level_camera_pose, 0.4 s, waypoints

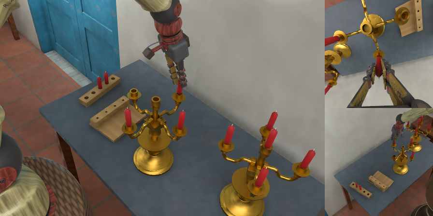R 89 622 779, 24 96 13, -49 1 87, 17. Base. Camera 1700, 3 70 72, 100 -4 0
R522655445524596513451501587017 B500500500

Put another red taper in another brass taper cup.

R522658445524596513451501587000
